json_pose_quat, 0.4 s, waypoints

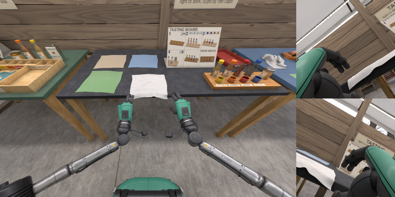R 518 -129 32, 82 23 -52, 53 -1 85, 50, tips 15 14 124, 24 79 125, 6 79 125, -10 40 66, -21 40 59. L 542 98 1, 91 -3 -41, -41 -1 -91, 50, tips 15 -14 124, 23 -79 125, 6 -79 125, -10 -41 66, -21 -39 60. Base. Head 0 38. Camera 152 0 449, 68 0 -73, 0 -100 0
{"right": {"position": [0.518, -0.129, 0.032], "rotation": [0.268, 0.578, 0.652, 0.411], "gripper": 0.050, "thumb": [0.015, 0.014, 0.124], "index": [0.024, 0.079, 0.125], "middle": [0.006, 0.079, 0.125], "ring": [-0.010, 0.040, 0.066], "little": [-0.021, 0.040, 0.059]}, "left": {"position": [0.542, 0.098, 0.001], "rotation": [0.374, -0.591, 0.597, -0.393], "gripper": 0.050, "thumb": [0.015, -0.014, 0.124], "index": [0.023, -0.079, 0.125], "middle": [0.006, -0.079, 0.125], "ring": [-0.010, -0.041, 0.066], "little": [-0.021, -0.039, 0.060]}, "base": [0.000, 0.000, 0.000], "head": [0.001, 0.665]}

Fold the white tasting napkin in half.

{"right": {"position": [0.580, -0.103, -0.003], "rotation": [0.320, 0.560, 0.628, 0.436], "gripper": 0.049, "thumb": [0.014, 0.015, 0.124]}, "left": {"position": [0.577, 0.098, -0.002], "rotation": [0.371, -0.586, 0.602, -0.397], "index": [0.023, -0.080, 0.125], "middle": [0.006, -0.079, 0.126], "little": [-0.021, -0.039, 0.059]}}
